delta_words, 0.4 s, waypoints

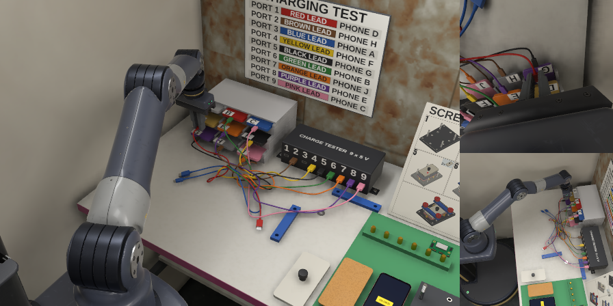R -108 909 1284, 7 99 9, -83 1 56, 11. Base. Camera 980, -1 62 78, 100 2 0

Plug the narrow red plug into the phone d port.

R away 3 tipaway 2 tipright 1 close 11 B500500500
